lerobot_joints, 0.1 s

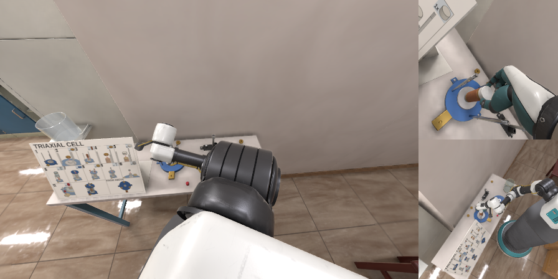R joints -7 31 124 0 -92 49, 372 -401 144, -5 -6 -100, 77 -64 0, 19, tips 15 22 124, 15 69 125, 7 45 64, -10 43 57, -22 41 52. Torso joints 416. Base. Head -69 50. Camera 21 -77 714, 23 -60 -77, -93 -36 1
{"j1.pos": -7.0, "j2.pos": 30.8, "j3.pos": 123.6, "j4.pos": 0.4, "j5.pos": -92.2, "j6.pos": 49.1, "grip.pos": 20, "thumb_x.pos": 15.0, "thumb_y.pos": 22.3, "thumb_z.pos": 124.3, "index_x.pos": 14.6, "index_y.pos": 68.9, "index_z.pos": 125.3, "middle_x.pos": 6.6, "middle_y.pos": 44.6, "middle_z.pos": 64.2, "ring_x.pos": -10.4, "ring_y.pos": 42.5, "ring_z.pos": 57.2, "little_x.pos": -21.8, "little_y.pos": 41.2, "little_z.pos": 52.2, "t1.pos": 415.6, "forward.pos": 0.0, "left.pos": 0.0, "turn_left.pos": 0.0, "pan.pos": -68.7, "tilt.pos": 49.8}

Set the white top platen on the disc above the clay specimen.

{"j1.pos": -7.1, "j2.pos": 30.5, "j3.pos": 123.2, "j4.pos": 0.0, "j5.pos": -91.6, "j6.pos": 49.0, "grip.pos": 5, "thumb_x.pos": 15.9, "thumb_y.pos": 30.4, "thumb_z.pos": 123.5, "index_x.pos": 16.3, "index_y.pos": 61.8, "index_z.pos": 124.3, "middle_x.pos": 6.5, "middle_y.pos": 44.9, "middle_z.pos": 64.9, "ring_x.pos": -10.5, "ring_y.pos": 42.8, "ring_z.pos": 57.0, "little_x.pos": -21.4, "little_y.pos": 41.2, "little_z.pos": 52.1, "t1.pos": 415.6, "forward.pos": 0.1, "left.pos": 0.0, "turn_left.pos": 0.0, "pan.pos": -68.6, "tilt.pos": 49.8}
